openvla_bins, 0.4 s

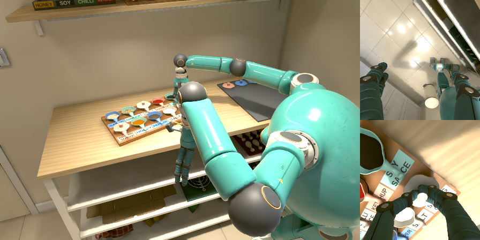R 16 -102 1345, 6 85 52, 95 12 -29, 3, tips 0 -11 143, 12 4 145, -12 15 146. L 39 133 739, 3 83 56, 49 -50 72, 126, tips 0 75 145, 12 -74 147, -12 -74 147. Base. Camera 1578, -4 -83 -56

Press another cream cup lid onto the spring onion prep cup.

128 122 124 128 128 128 24 128 119 130 128 136 130 128 137 129 128 128 128 128 128 128 255 128 128 128 128 128 128 128 128 128 128 128 128
